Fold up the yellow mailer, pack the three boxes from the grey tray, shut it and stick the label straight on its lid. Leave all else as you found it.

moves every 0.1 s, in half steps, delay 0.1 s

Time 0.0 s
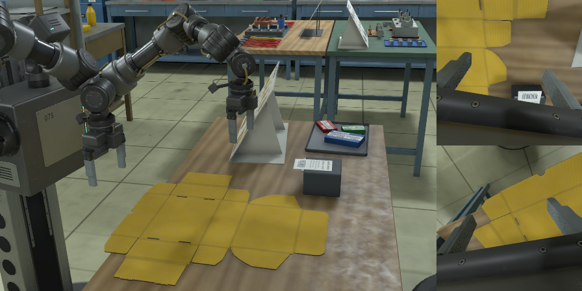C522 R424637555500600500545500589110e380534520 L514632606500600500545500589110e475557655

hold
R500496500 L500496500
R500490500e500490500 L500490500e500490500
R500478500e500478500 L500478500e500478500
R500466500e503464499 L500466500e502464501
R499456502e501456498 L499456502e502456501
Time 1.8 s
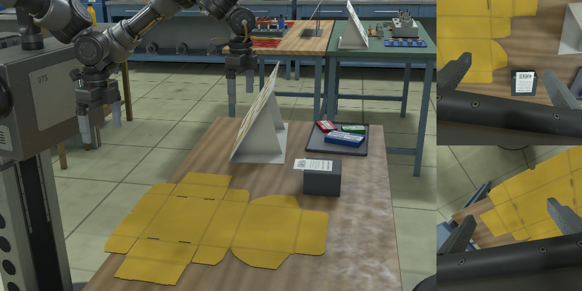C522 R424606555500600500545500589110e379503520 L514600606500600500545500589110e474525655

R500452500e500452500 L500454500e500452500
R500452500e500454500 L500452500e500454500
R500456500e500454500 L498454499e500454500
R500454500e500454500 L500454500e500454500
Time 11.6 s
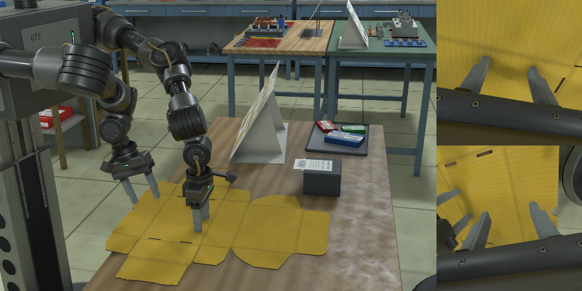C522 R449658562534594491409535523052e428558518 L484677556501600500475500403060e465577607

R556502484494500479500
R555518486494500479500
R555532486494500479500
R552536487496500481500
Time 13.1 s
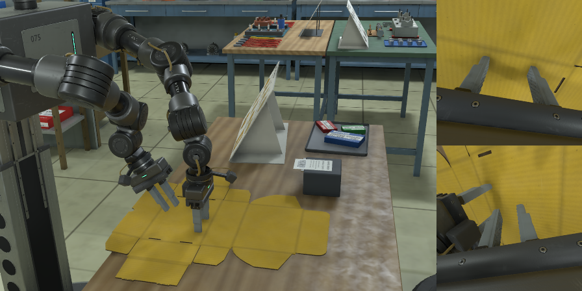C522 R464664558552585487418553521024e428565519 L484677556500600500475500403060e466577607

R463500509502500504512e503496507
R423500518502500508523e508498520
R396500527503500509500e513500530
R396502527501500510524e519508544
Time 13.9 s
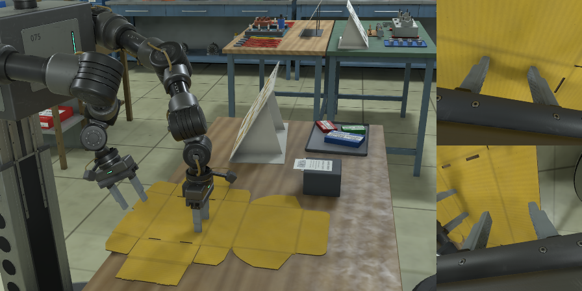C522 R435666566543589489413545522058e432568531 L484677556501600500475500403060e465577607

R497558498
R512550496500500500503
R523532494
R526512493e487514470
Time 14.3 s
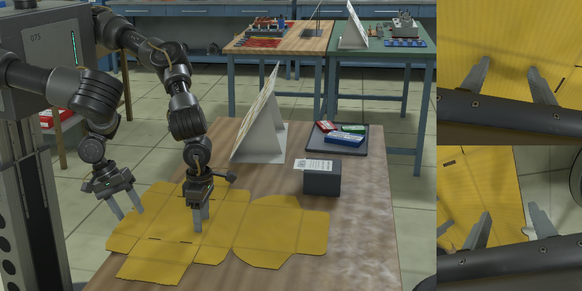C522 R435675566543590489413544522058e430576529 L484677556500600500475500403060e466577607

R523492494
R518478495
R518464495
R524456492
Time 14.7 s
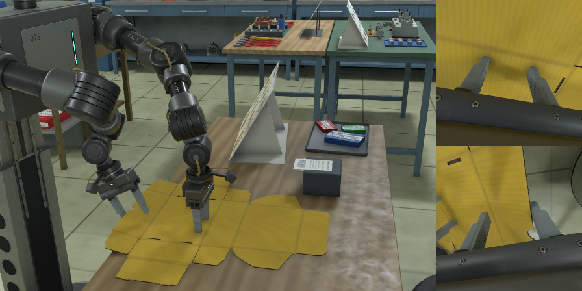C522 R439672565542590489413544522062e429575524 L484677556501600500475500403060e466577607

R535448490
R544444488
R558444486
R563452484499500497483
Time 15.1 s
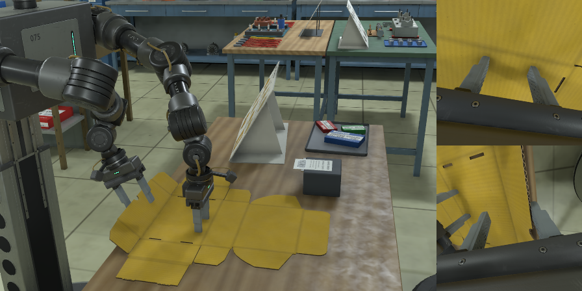C522 R445662563542590489413543522061e429565521 L484677556501600500475500403060e465577607

R562466483e487476472
R556482484499500494463
R555502486498500492500
R558516486498500489500
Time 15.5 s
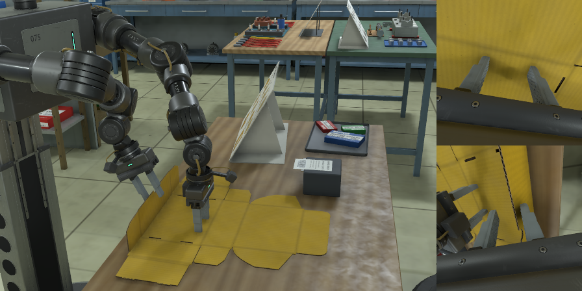C522 R455658561544589489414545522025e428563517 L484677556501600500475500403060e466577607

R560530485497500486500
R559534484496500485500
R539526488
R519514493499500494500
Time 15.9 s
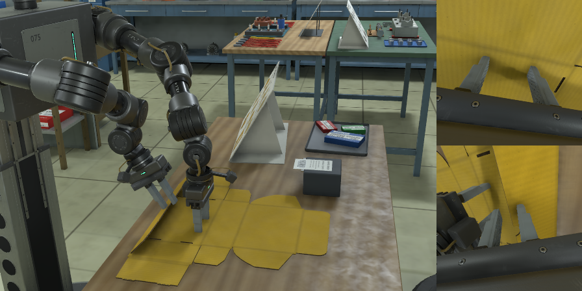C522 R464663559550586487417552521025e427567516 L484677556501600500475500403060e466577607

R508504496
hold
hold
hold
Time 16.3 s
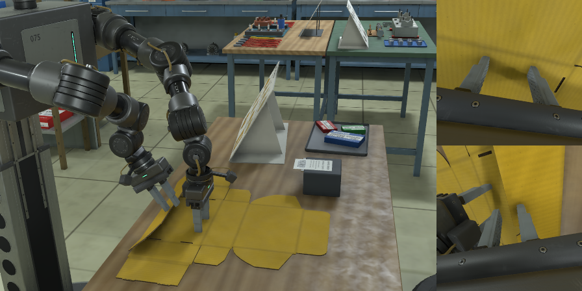C522 R465664558551585487417552521025e426569515 L484677556501600500475500403060e466577607

hold
hold
R494494501503500507500
R482488505504500515500
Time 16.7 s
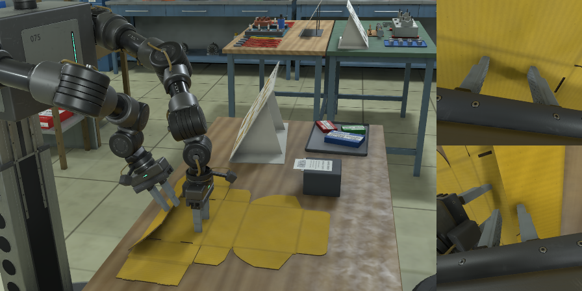C522 R464664558550586487417551521025e426568515 L484677556501600500475500403060e466577607

R470482509506500521500e503468499
R463482509506500523500
R452484514506500531500
R445490514510500535500 L497504501
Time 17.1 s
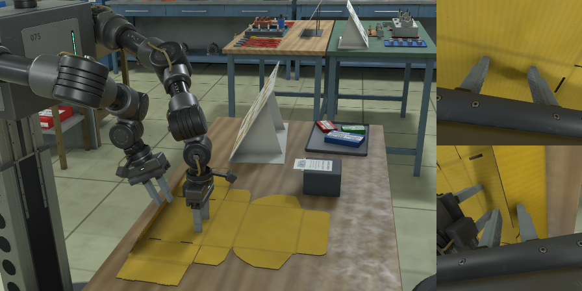C522 R459660560539592490411540522024e427564515 L484677556501600500475500403060e465577607

R456502512509500533500 L496472507499496502500
R473512504509500523500 L491434513499492502500
R486520503508498517500 L492400516499488502500
R489520502509500516500 L487398520499486502500
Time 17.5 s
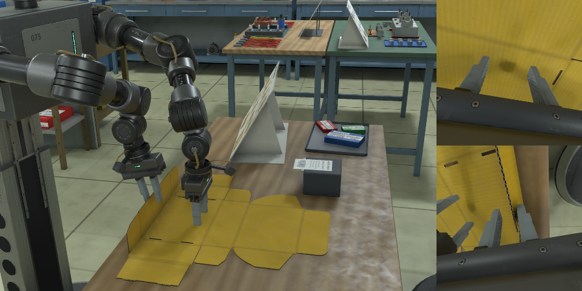C522 R452661561521598496405522524024e426562513 L483670557500600499478499402060e469573610

R489522502508500517500 L482420531499478502500
R490522501508500517500 L474448543498470503503
R492522502509498516500 L470468552498464506500
R492520502509498516488 L469474554497462505500
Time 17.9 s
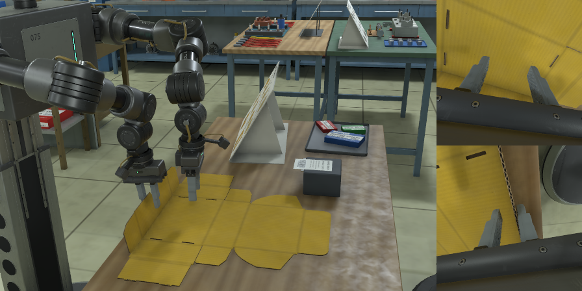C522 R450666562509600502403508524024e424567511 L478655565499600498497498400062e480561622

R494514501 L467480553497462505500
R497508501502500504476 L466486554498460503500
L466492554498460506500
L466494554497460505500e524504557
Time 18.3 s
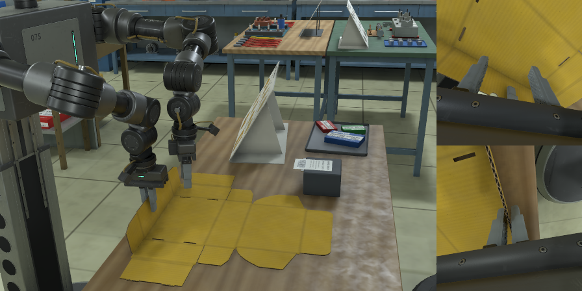C522 R449667562505600505403504524003e424568510 L472652575497600495523496403063e487562634

L467494553497462505500e521496548
L467494553498462503503e517484543
L467494553498462506500e516492544
L467494553497460505500e515498546
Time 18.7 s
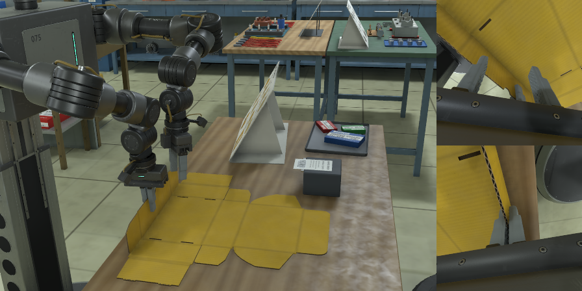C522 R449667562505600505403504524002e424568510 L466651585497600492547494412066e490561643

L468494555497460505500
L468494555498460503500
L468494555497462505500
R497502501500502500500 L467494553497462505500
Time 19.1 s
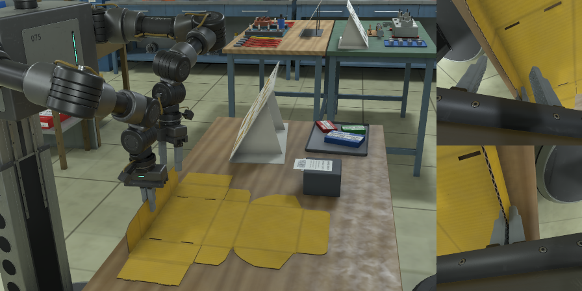C522 R449667562505600505403504524002e424568510 L460650595497599488568494427066e493562652

R496502499500504500500 L470494552497466505500
R492502497499508502500 L474494550499468504503
R489502498499510502500 L476494551499470504500
R488502497499512502500 L473498552497470505504
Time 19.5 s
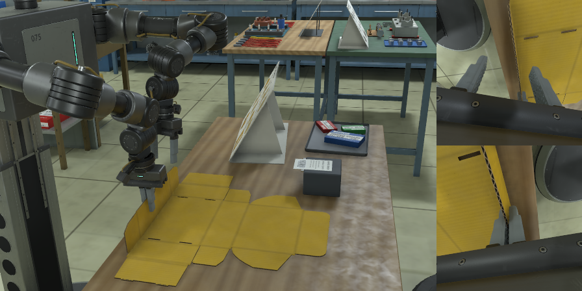C522 R448667562505600504404504527003e423568510 L454648605497599486583495444069e494563659

R488502497500516500500 L455516557497468505500e503508521
R486502496500518500500 L440532558497466505500e500514500
L453528541498476503500e501508491
L476512518e502506497
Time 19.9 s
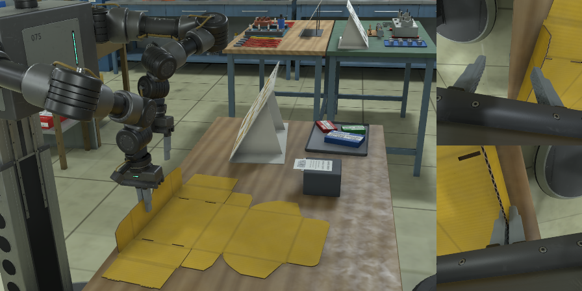C522 R446667561506600504407504536003e423569509 L446652615497598483592496461070e494564661

hold
R500502500501502503500
hold
hold
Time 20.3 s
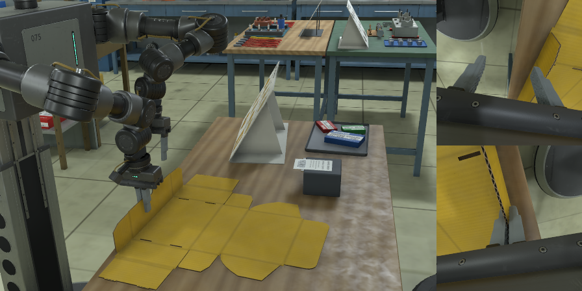C522 R446667561505600504407504537003e423569509 L445653616497598482593496463070e494565660

hold
L500530500
L498560499
L498580499502498501500
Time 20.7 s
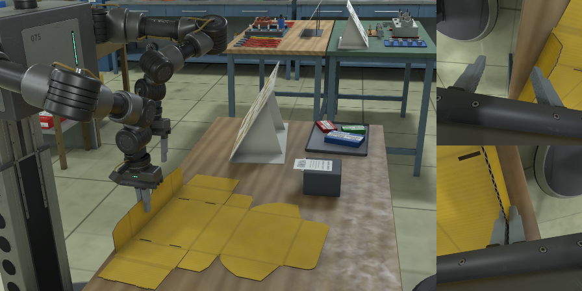C522 R446667561505600504407504537003e423569509 L445656616497598483593496463070e494566661

L503574499
L527548503500498500500
L552520506
L568500499
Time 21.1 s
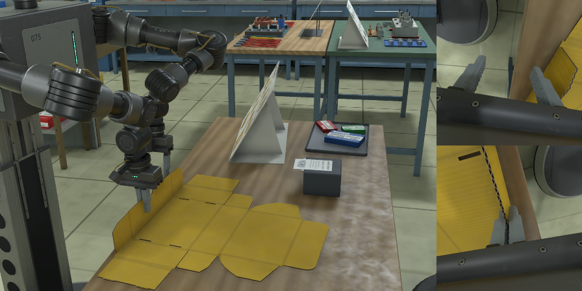C522 R446667561505600504407503537003e423569509 L447668616497599483593497464070e492579664

R500502500 L565496488e507478533
L559496472e504480508
L552496458e504484491
L540498443e501492469
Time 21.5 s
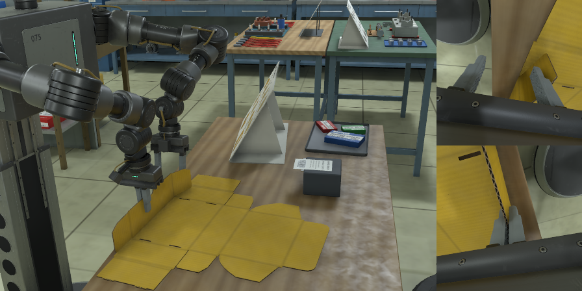C522 R446667561505600503407504538003e423569509 L459667613497598483593497464070e493576672

L529498435e499492451
L512498428
L496498427
L476498431
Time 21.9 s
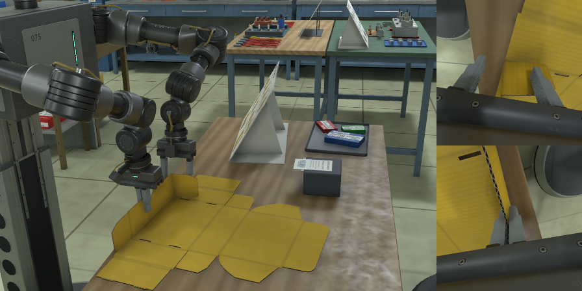C522 R446667561505600503407504538002e423569509 L464667601497599483593497464070e493574663

L463500440
L461500447
L466500453
L477500470
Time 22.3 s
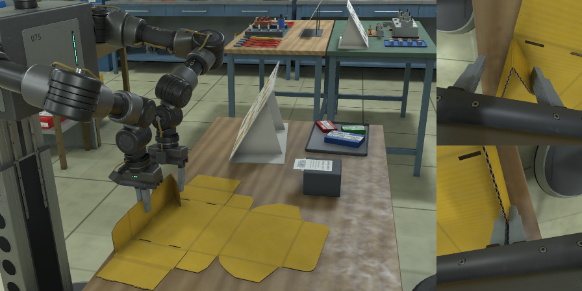C522 R446667561505600503407504537002e423569509 L457667589497598483593497464070e490576648

hold
hold
L500500500500500500460
L500500500500500500460
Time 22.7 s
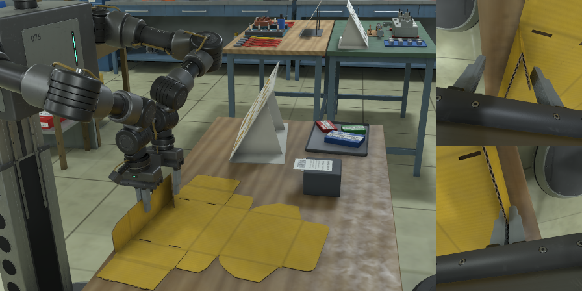C522 R446667561505600503407504537002e423569509 L456667587497598483593496464070e489577646

L500500500500500500460
L500500500500500500460
R500502500 L499500502500500500460
L500500500500500500464
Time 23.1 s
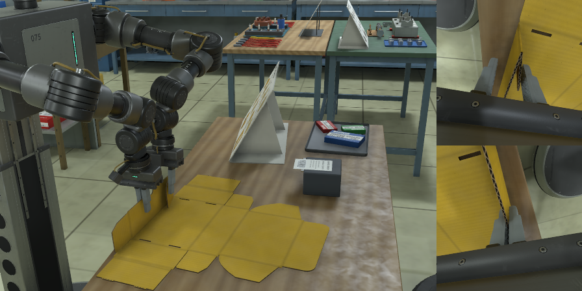C522 R446667561505600503407504537002e423569509 L456667587497598483593496464022e489577646

hold
hold
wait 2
R503502499499502497521
hold
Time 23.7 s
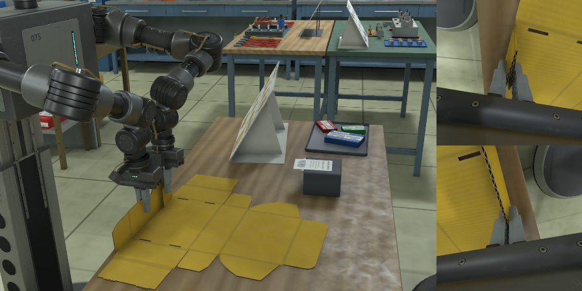C522 R445667561505600504407503536003e423569509 L456667587498598483593496465010e489577646

hold
R503502499500502500500
hold
hold
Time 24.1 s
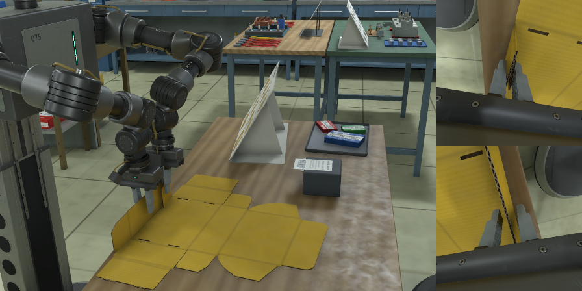C522 R446668561505600503407504537023e423569509 L456667587498598483593496464010e489577646

R497476498503498499512e498474492
R494432494504498498500
R481410482507498497512
R454422467507498497500
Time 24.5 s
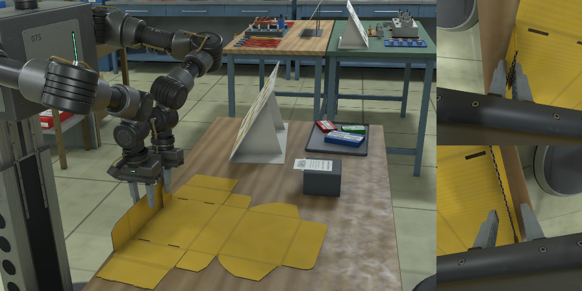C522 R445658560507600506407504536048e421561505 L456667587497598483593496464010e489577646

R426456448508498498509
R410480437508498498500
R401496432508500498510
R398502432508500498500e401506407
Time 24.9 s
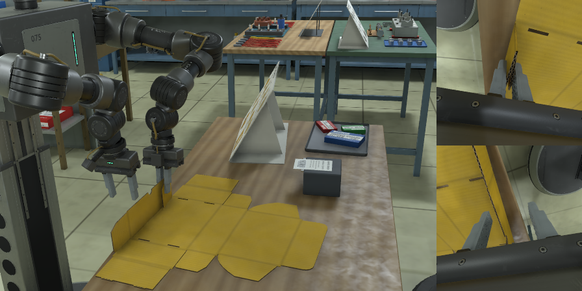C522 R431652551508599510407504536064e412558493 L456667587497598483593496464010e489577646

R413516442507500497503
R438542456506500499500
R464568474
R486584486
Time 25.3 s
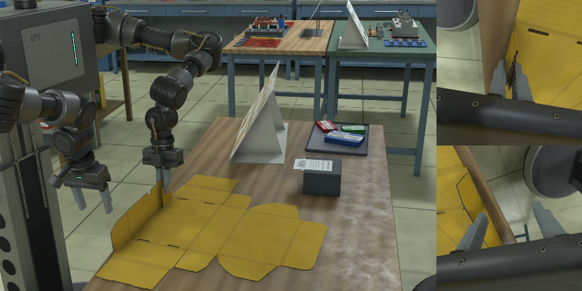C522 R416657541510598515407504536070e395562478 L456667587498598483593496464010e489577646

R508570484
R528538468
R545510458
R554496462
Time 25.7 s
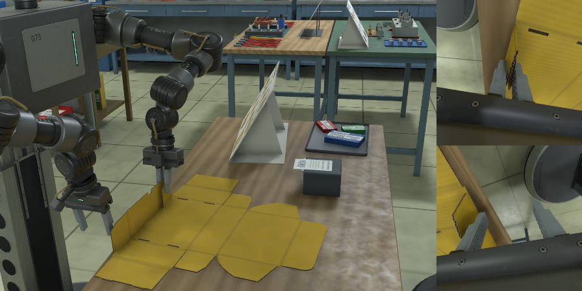C522 R420668535509598515407503536070e389572476 L456667587497598483593496464010e489577646

R560496475e514484504
R565496488e527486513
R567498504e541492525
R568498521e550498533
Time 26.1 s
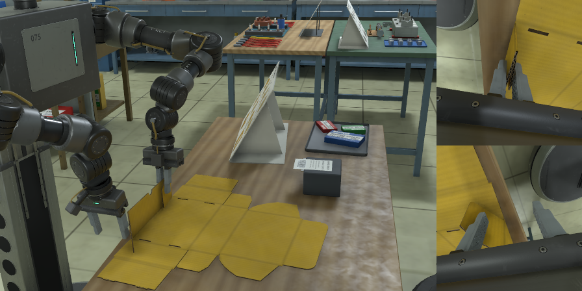C522 R432667532509598515407503536070e393570478 L456667587498598483594496465010e489577646

R561496538e554500538
R551496553e557504545
R536498562e552506544
R518500567e546508543
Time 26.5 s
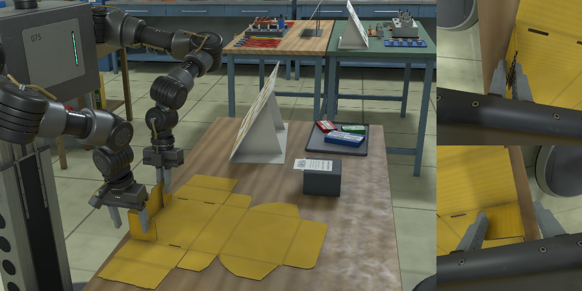C522 R442667541509598515407503536070e404570486 L456667587498598483593496465010e489577646

R509500566e539508538
R506500564e537510539
R504500548e528506530
R501500527
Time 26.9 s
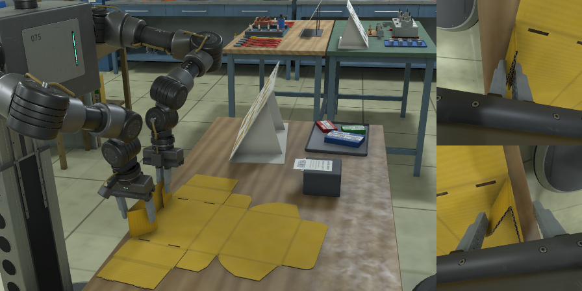C522 R443667551509598515407503536070e410571492 L456667587498598483593496465010e489577646

hold
hold
R500500500501498498460
R500500500500498500460
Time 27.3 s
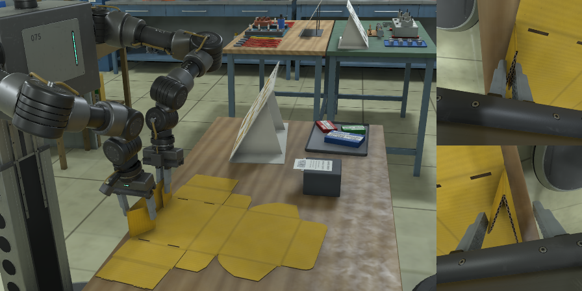C522 R443667553510598515407504536070e412572494 L456667587498598483593496464010e489577646

R500500500500500500460
R500500500500500500460
R500500500500500500470
hold
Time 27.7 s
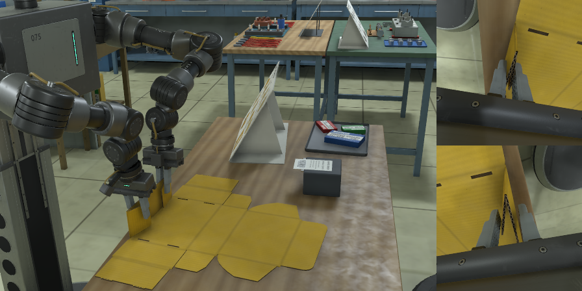C522 R443667553510598515407504536021e412572494 L456667587497598483593496464010e489576646

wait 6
R500498500
hold
hold
R500498500500500500540 L499500502500500500540
R500500500500500500540 L499500502500500500540
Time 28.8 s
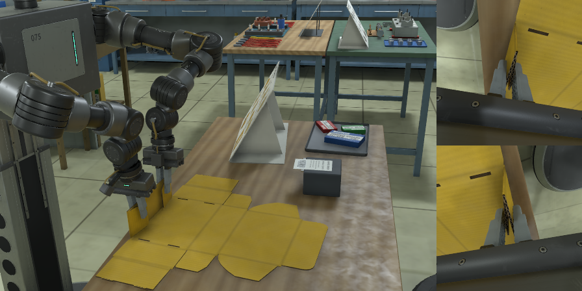C522 R443667553509598515407504536013e412572494 L456667587498598483593496465010e489577646

R500500500500500500540 L499500502500500500540
R500500500500500500540 L500500500500500500540
R500500500500500500533
hold
